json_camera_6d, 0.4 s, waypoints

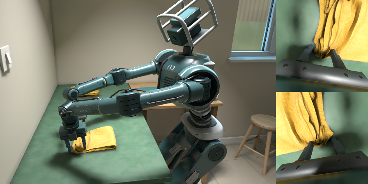R -310 210 1199, 12 96 26, -98 16 -13, 57. L -280 257 1062, 7 88 47, 98 -15 14, 58. Base. Camera 616, 3 -94 -33
{"right": {"position": [-0.310, 0.210, 1.199], "rotation": [0.171, 0.238, -0.956, -0.978, 0.161, -0.135], "gripper": 0.057}, "left": {"position": [-0.280, 0.257, 1.062], "rotation": [-0.194, -0.446, 0.874, 0.979, -0.150, 0.141], "gripper": 0.058}, "base": [0.000, 0.000, 0.000]}

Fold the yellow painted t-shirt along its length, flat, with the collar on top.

{"right": {"position": [-0.309, 0.214, 1.201], "rotation": [0.173, 0.231, -0.957, -0.977, 0.165, -0.136], "gripper": 0.054}, "left": {"position": [-0.281, 0.258, 1.062], "rotation": [-0.194, -0.447, 0.874, 0.979, -0.150, 0.141], "gripper": 0.055}, "base": [0.000, 0.000, 0.000]}
